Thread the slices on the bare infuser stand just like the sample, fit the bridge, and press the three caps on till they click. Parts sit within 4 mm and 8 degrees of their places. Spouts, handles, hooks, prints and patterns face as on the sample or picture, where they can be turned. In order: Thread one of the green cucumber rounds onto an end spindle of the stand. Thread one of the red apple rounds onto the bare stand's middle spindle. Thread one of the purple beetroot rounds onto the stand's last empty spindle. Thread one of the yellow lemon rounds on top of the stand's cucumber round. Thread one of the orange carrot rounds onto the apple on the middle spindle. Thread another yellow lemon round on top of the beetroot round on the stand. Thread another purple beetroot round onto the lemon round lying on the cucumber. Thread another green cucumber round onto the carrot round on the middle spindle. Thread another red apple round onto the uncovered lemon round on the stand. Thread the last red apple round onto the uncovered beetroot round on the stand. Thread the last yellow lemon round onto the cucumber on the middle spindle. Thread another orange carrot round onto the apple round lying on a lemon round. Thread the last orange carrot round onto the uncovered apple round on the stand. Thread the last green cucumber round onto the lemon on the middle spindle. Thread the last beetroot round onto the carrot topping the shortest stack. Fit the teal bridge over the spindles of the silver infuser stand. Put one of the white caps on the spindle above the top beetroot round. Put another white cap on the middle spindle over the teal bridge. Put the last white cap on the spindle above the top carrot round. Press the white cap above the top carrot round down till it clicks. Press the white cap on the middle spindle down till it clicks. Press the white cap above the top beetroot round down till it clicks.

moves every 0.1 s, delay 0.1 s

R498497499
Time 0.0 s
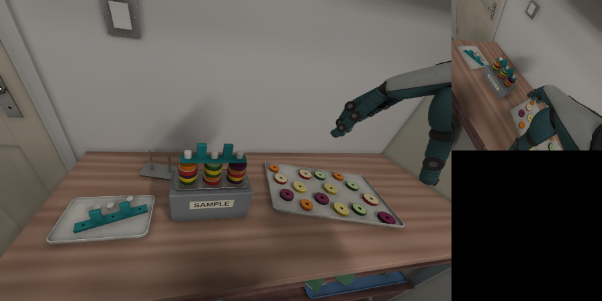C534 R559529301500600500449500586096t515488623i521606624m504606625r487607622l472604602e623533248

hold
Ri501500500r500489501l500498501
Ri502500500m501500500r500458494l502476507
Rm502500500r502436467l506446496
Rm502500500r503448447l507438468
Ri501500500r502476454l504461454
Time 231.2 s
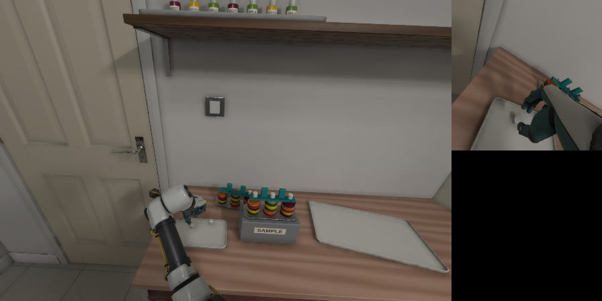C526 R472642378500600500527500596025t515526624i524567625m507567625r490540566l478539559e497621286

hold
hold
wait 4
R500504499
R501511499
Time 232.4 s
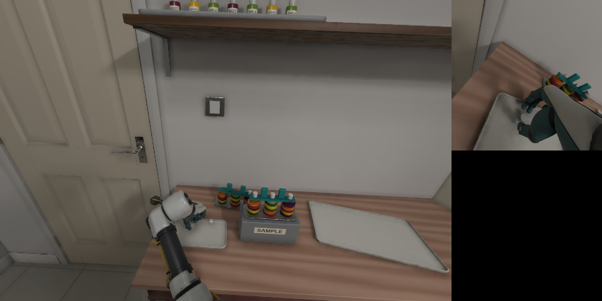C526 R472649378500600500527500596025t515526624i524567625m507567625r490540566l478539559e499623285

hold
R500498499
hold
Rt500505500i500496500m500495500
hold
Rt500505500m500495500
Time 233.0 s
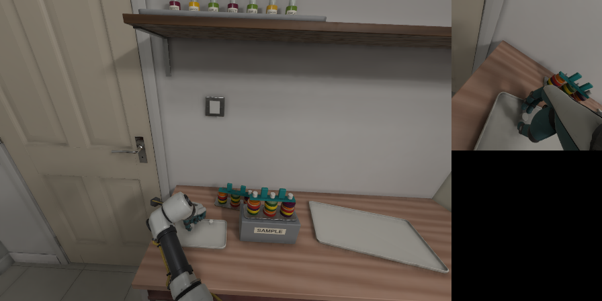C526 R472650378500600500527500596024t515527624i524566625m507566625r490540566l478539559e499623284

Rt500504500i500496500m500495500
Rt500504500i500496500m500495500
Rt500504500m500495500
Rt500499500i500496501m500501500
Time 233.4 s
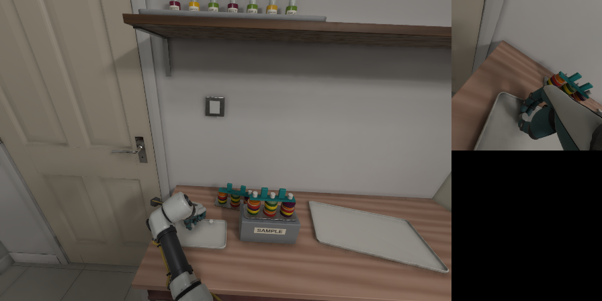C526 R472650378500600500527500596013t515532625i524560625m507560626r490540566l478539559e499623284

Ri500496500
Ri500495500
Ri500493500
Rt500506499i499498499m499497499
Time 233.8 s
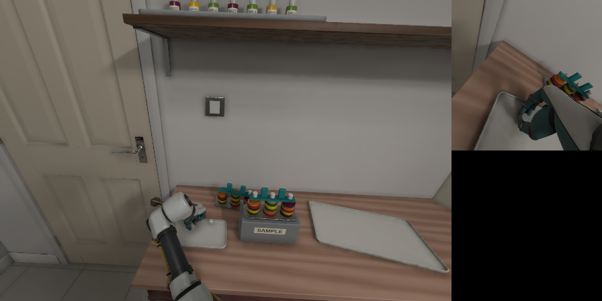C526 R472650378500600500527500596013t515531625i524557626m507561626r490540566l478539559e499623284

Rt500508498r500501498l501500498
R500494499t500507499r500500497
R500486499i500498499m500496499l501500497
R502474502t500506499r500500497
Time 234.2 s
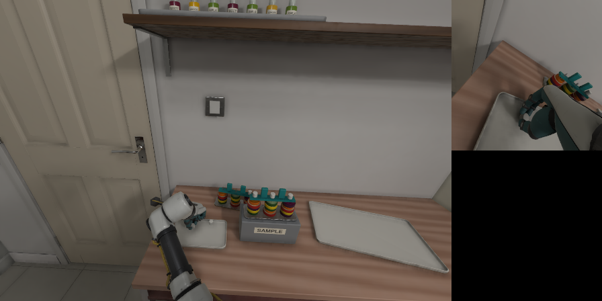C526 R472649378500600500527500596010t515533625i523556625m506561626r490540564l479539558e499623284

R507464506t500506498i499496499m500495498r500500497l500500498
R519462514i499497499m500495498l500501498
R532466522r500501498
R543473528r500501498l500501498
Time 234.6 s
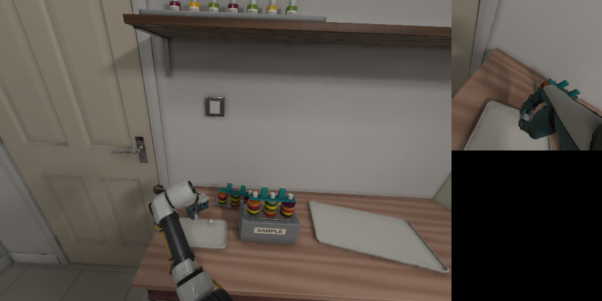C526 R477637382500600500527500596009t515533624i523554625m506560626r490540561l479540555e499620289

R547474529
R547472530
R543469530
R541469534i500499500m500495498r500501499
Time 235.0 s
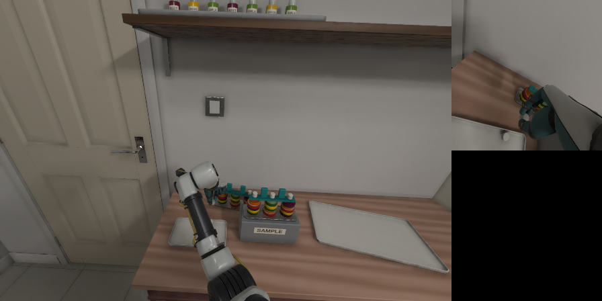C526 R494628393500600500527500596009t515533624i523554625m506560626r490541559l479540554e509617301

R540473536
R541481535
R540488532
R534496525t499507499
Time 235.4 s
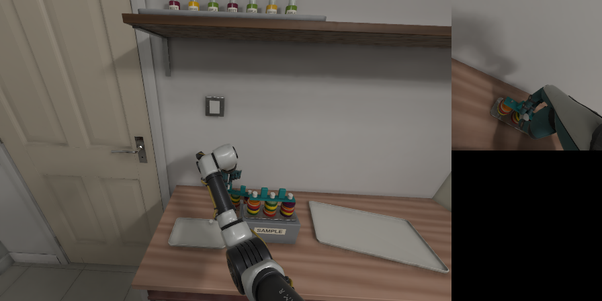C526 R509619407500600500527500596009t515533624i524554625m506560626r490542559l479540553e519608313

R524502517t499507498
R513504508t499508498i499498499m500494497r500501499l500501499
R505502503t499507498m500495498
hold
